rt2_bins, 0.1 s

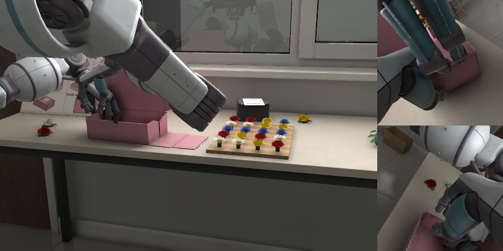R 728 124 856, 3 6 -100, 10 99 7, 25, tips 22 35 153, 30 80 155, 6 81 155. L 801 137 779, 2 -1 -100, 3 100 0, 7, tips 23 -55 149, 29 -78 153, 6 -85 152. Base. Camera -550 -611 1199, 92 28 -28, 29 -96 -2

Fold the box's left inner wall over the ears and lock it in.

0 128 127 128 128 128 128 202 128 128 128 128 128 128 128 128 128 128 128 128 128 128 128 254 128 128 128 128 128 128 128 128 128 128 128 128
